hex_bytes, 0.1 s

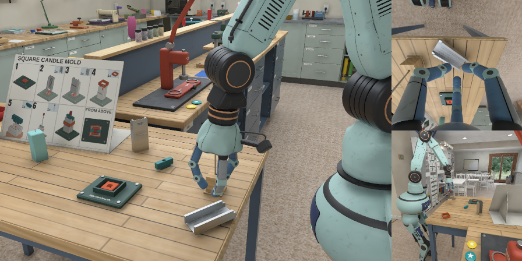R 40 398 640, -9 100 1, -77 -6 -64, 25, tips 0 -20 147, 17 11 146, -17 11 146. Base. Camera 507, 0 39 92, 100 0 0

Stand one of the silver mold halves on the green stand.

82D7BF83C7D57F25D1D33800800800800800800800800800800800800
